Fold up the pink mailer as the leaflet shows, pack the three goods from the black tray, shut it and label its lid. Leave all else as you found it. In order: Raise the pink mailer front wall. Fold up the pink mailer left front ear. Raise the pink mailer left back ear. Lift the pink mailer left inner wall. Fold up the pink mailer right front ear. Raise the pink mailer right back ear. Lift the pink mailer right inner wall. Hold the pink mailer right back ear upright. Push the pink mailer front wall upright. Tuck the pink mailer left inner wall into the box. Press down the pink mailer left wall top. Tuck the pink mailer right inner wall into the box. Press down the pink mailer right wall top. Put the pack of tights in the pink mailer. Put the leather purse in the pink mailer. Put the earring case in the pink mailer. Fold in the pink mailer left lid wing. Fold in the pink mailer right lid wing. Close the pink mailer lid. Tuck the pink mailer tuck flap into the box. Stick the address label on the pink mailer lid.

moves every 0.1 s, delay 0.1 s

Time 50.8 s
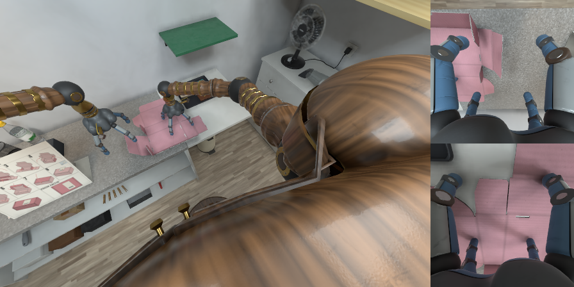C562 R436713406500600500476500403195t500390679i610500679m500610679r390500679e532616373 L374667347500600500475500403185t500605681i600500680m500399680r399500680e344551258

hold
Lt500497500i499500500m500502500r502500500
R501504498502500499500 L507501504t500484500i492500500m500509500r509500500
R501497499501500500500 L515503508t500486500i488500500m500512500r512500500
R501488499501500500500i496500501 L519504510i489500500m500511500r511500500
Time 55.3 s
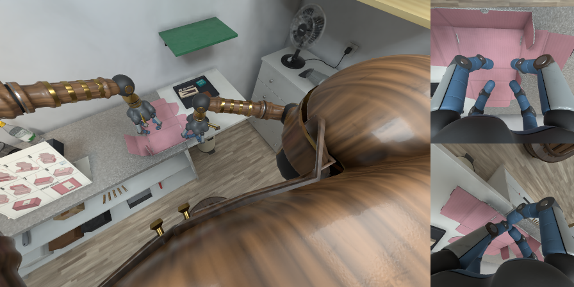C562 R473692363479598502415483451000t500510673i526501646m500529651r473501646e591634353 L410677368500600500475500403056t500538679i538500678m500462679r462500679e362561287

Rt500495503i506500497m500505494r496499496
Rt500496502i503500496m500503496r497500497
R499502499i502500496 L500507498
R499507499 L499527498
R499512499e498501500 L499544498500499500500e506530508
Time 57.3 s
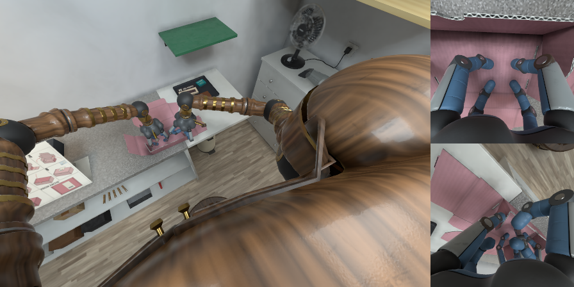C562 R453698370480598503414484451018t500497680i534500632m500534632r466500632e571635360 L409713369500600499476499403054t500538678i537500678m500464678r464501678e368585293

R491513471t500504498 Lt500491497i490500496m500510496r510500496
R497507484 Lt500494499i495500498m500505498r505500498
R500499502 Lt500504503i510500504m500489504r489500504
R503490522 Lt500508505
R506487534t500499501 Lt500509505m500487505r488500504
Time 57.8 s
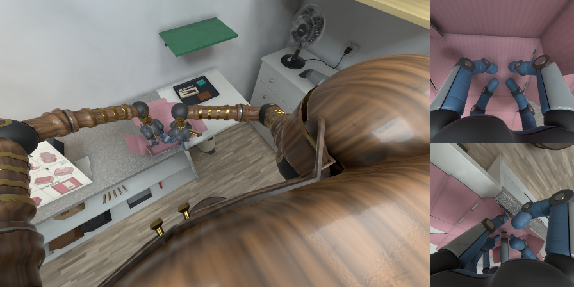C562 R449702361479598503414483451011t500503677i534500632m500534632r466500632e567639358 L409714368499600497476497403037t500531675i527500675m500474674r474500675e369585293

R511492536t500498501 Lt500509504i510500504m500488504r490500504
R516497534t500498501 Lt500509504i509500504m500489505r490499504
R520500536500500497500t500498501 Lt500509504i510499504m500489505r490499504
R519502539499501495500 Lt500509504i510499504m500488505r490499504
R511504542499501494500e491483514 Lt500509504i510498504r490498504
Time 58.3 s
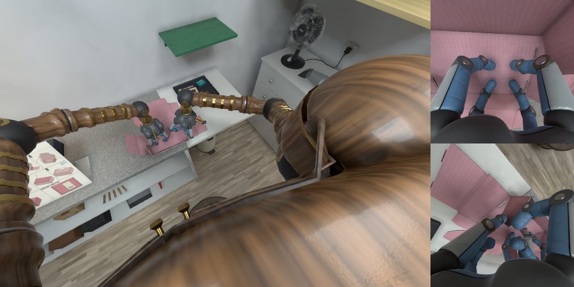C562 R455699380481598503414485451014t500501678i534500632m500534632r466500632e571633362 L409713369499600499475499403049t500535678i534501677m500466677r465501678e368585293

R502505544500500494500e481481517 Lt500509504i510498504m500488504
R495504545500500494500e473482517 Lt500509504i510498504m500488504r490498503
R491505544500501495500e467484515 Lt500510503i511498503m500488504
R489507543500501495500 Lt500510503
R487510542501500494500
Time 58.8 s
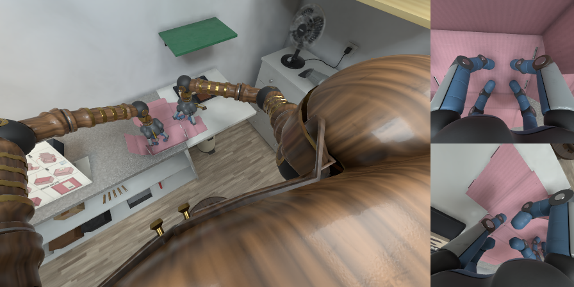C562 R457702404492600500412493452014t500500679i534500632m500534632r466500632e561624370 L409713369500600500475500403053t500536679i536501679m500463678r462500679e368585292

R484514540501500494500 Li510498503m500489504r492498503
R484514531501500496500 Lt500510503
R490507515
R497501503 Li508498503
Li507498503
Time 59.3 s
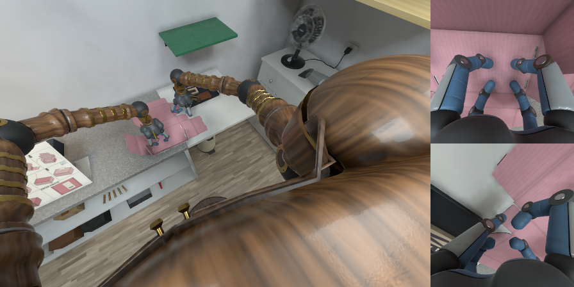C562 R451708422500600499412499452014t500500679i534500632m500534632r466500632e541618373 L410713369500600500476500403056t500538679i539500679m501462679r461500679e368584292

Lm499490503r494498502
Li506498503r494499502
Lt500507502
R498501500500500499500 Li505499503r495499502
R498501500 Lm499491503
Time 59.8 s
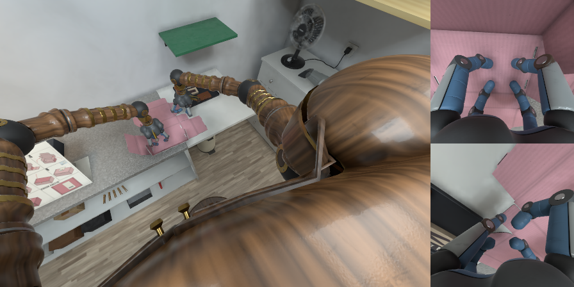C562 R451708422499600500412500452014t500500679i534500632m500534632r466500632e541619373 L409713369500600500475500403058t500540679i540500679m500461679r461500679e368584292

Lt500505502
Li505499502m499492503r496499502
Lt500504502i504499502m499493503
R500500499 Lr497499502
R501506499500501500500 Lt500503502m499494503
R502513500 Lt500503501m499494502
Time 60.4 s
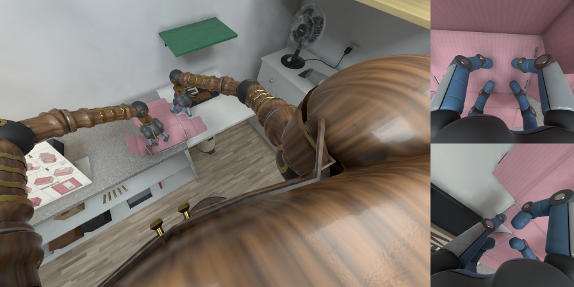C562 R451709423500600500412500453014t500500679i534500632m500534632r466500632e540619372 L409712369500600500475500403060t500540680i539500680m500460680r461500680e368584292

R502514500 Li503499501m499495502r497500501
R501509500 Lt500502501r498500501
R497504498 Lm499496502
R493501495e492498500 Lt500501501i502499502
R491500494e491497501 Lt500501500i502500501
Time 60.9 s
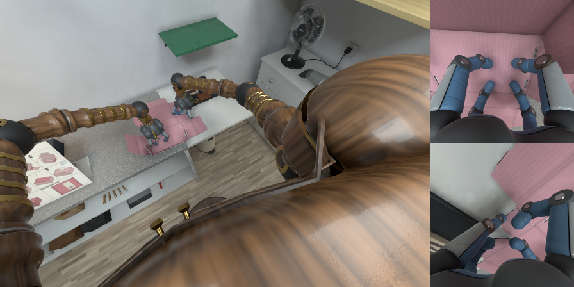C562 R450713422500600500412500453014t500500679i534500632m500534632r466500632e539621371 L409712369500600500475500403060t500540680i539500679m500460679r461500680e368584292

R490500494 Lm499497501r499500500
R491495494500500499500 Lt500499500i501500501
R492488495502500496500 Lt500499500m499497501
R491482494504500492500t500505497 Lm499498501r500500501
R488479492506500489500 Lt500498500r501500501
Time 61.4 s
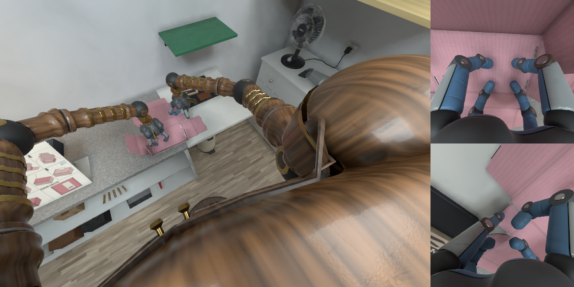C562 R447709420505600503412506453020t500494682i534500632m500534632r466500632e536618372 L409712369500600500475500403060t500540679i539500679m500460679r460500679e367584292

R485479491507500487500t500508495 Li500500501
R482481490507500486500t500510494 Lt500497500m499499502
R480484489508500485500t500510495 Lr502500500
R479487488508500486500t500513493 Lt500497499i499500501m499500501
R490495494503500495500t500514493e477493495 Lt500497499m499500501
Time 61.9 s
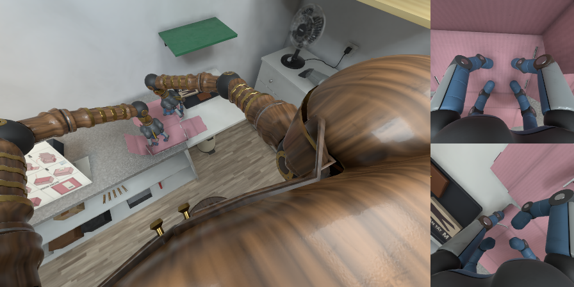C562 R440698417533593518418537457020t500494682i534500632m500534632r466500632e513609371 L409712369500600500475500403059t500539679i539500679m500460679r461500679e368584292

R508507503496500507500t500511494e519503505 Lt500497499i499500500
R520515510491500515500t500512493 Lt500499500m499501501r503500500
R521517510490500518500t500513492 Lt500501500i498500500m499501500
R520514509491500518500t500513492 Lr503499500
R520510509491500517500
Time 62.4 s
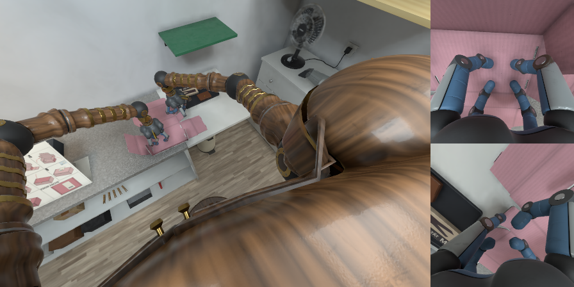C562 R446703420514599507413516454014t500501678i534500632m500534632r466500632e527612374 L409712369500600501475501403055t500537679i539501679m500462679r462501679e367584292

R514505507493500513500t500508495 Li498499501
Rt500498502 Lt500501501m499501501r502499500
Rt500492505 Lt500502501i497498501
Rt500491505
Rt500494503 Li497498500m500502500
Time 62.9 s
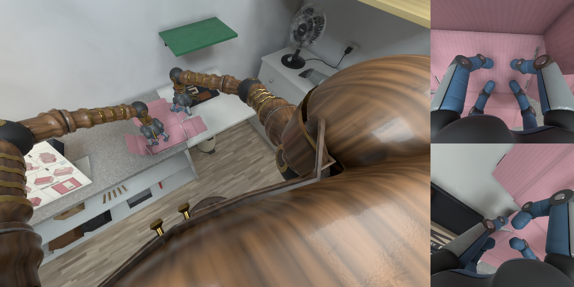C562 R451705422500600500411500454010t500504676i534500632m500534632r466500632e541617373 L410712369501600501475501403056t500537679i539501679m499461679r463500679e367584292

Lr501499500
hold
R501499499 Lt500502501r500499500
hold
R500499499 Lt500503501
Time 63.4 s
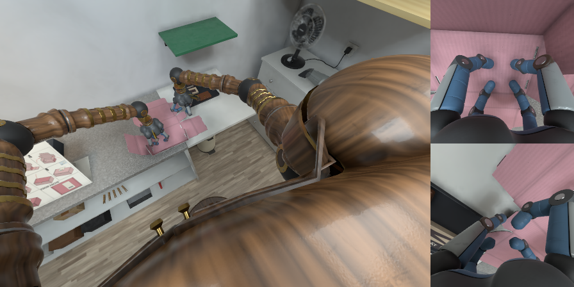C562 R451705422500600500411500454014t500500678i534500632m500534632r466500632e542617373 L409712369501600501475501403056t500537679i538501679m499461679r463500679e367584292

Lm501502500
hold
R500502500499500502500 Lm501503500r499499501
R501509500496500508500 Li497497499
R503515501493500514500 Lm502503499
R504517502491500516500e515517490 Lt500503501
R502515501491500516500e511516490 Lr498500501
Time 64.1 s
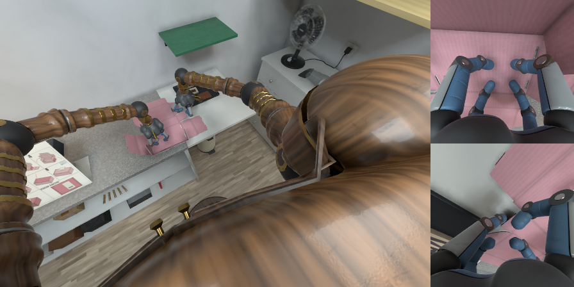C562 R451709422489599494412487454014t500500678i534500632m500534632r466500632e546622371 L410712369500600501476501403056t500537678i536498678m500462679r464500679e368584292

R495509497492500517500e507517490
R491504494493500515500 Lt500504502i500500501r497500501
R493500495496500508500 Li501501501
R493495496500500501500 Lm501501501
R490484494504500493500
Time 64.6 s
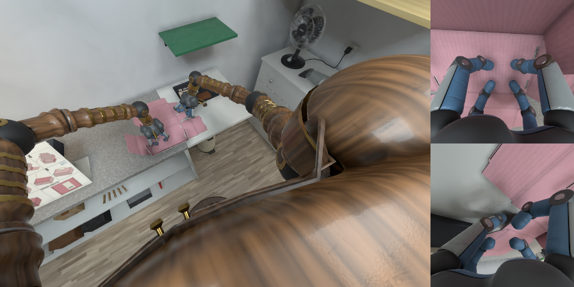C562 R448713421464591481419459457014t500500678i534500632m500534632r466500632e551629366 L409713369500600500476500403054t500537678i536498678m500463678r463500678e368584292

R485475491507500487500 Li502502501r496500502
R477474487508500485500t500501500
R472478484508500485500 Lt500504502m500500501
R468485482507500487500e457478508 Li503502502m500499501
R465493481505500490500e455482503 L499510495r495500502
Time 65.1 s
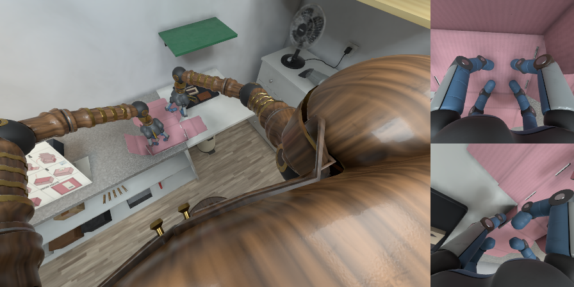C562 R440703416484598492413482454015t500499679i534500632m500534632r466500632e541621371 L409713369500600500476500403054t500537678i536499678m500464678r463500678e368584292

R466504481504500492500 Li504503502
R469514482503500494500 Lm500499502
R473523485503500496500 Lm500498502
R480525489503500497500 Li505503502r494500502
R490515493 Li505503502
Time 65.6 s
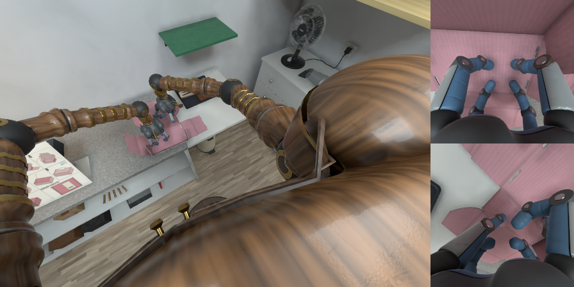C562 R422709407499600499411499453014t500500679i534500632m500534632r466500632e516617368 L410713369500600500476500403054t500538679i536499678m500464679r463500678e368584292

R501500499 Lt500504503m500497502
R512486505500500500500 Lt500505503i506503502
R520475510e518489511
R527475514 Lm500497501r495500502
R532483517t500499500
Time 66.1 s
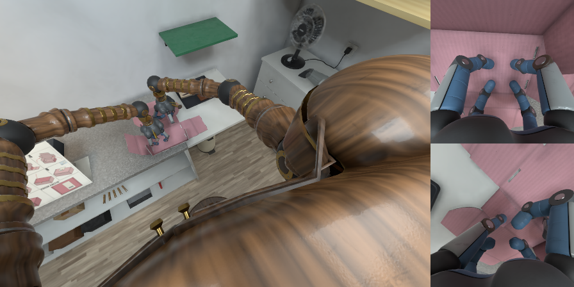C562 R425705408500600501411500454014t500501678i534500632m500534632r466500632e521616370 L410713369500600500476500403054t500537679i537501679m500463679r462500679e368584292

R534495518 Lt500506502r496500502
R537502516 Lm500496502
R543503508e536504503 Li505502502
R549501499e545504502
R551501493e548507498 Lt500506502m499496502
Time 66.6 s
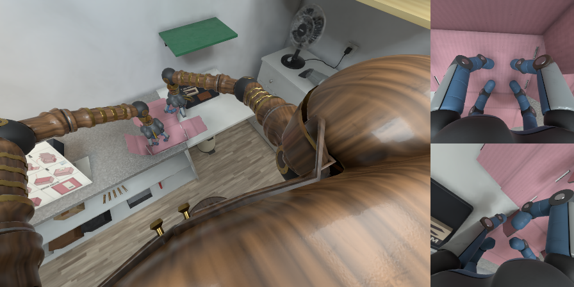C562 R448702416500600501411500453014t500500678i534500632m500534632r466500632e546617374 L410713369500600500476500403054t500537679i537501679m500463679r462500679e368584292

R550503489e547509494 Lt500507502i506501502
R548505486e545510491 Lm499495502
R547508483e544510488
R545513482 Lr497500502
R538514484 Li506500502m499494502
